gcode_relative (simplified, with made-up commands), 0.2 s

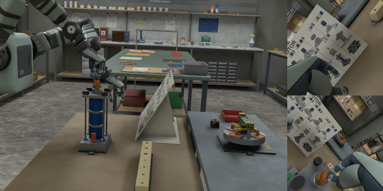R 433 -47 284, 0 1 -100, 100 0 0, 0, tips 13 33 104, 16 41 105, 6 36 58, -8 35 51. L 484 172 144, 0 0 -100, -100 2 0, 21, tips 13 -16 104, 13 -63 106, 5 -36 62, -9 -34 55. Base. Camera 677 -1355 502, -4 98 -21, 100 5 4

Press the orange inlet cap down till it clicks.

T1 G91 G1 X-1.6 Y0.3 Z-5.5
T2 G91 G1 X0.0 Y0.0 Z0.0 A0.0 B0.0 C0.0 S21.2
